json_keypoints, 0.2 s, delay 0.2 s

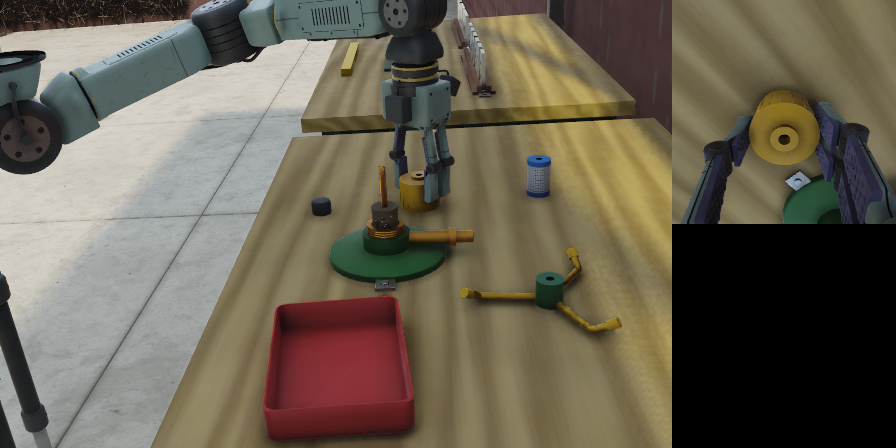R 761 -249 37, 0 0 -100, 39 -92 0, 55. Base. Camera 339 -1166 431, 28 87 -41, 94 -34 -8
{"arm": {"points": [761.2, -248.9, 156.9, 745.9, -214.0, 37.1, 775.6, -283.0, 36.8]}, "base": [0.0, 0.0, 0.000]}

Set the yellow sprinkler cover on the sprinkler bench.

{"arm": {"points": [761.0, -248.4, 155.6, 742.7, -206.6, 35.8, 778.6, -289.6, 35.5]}}
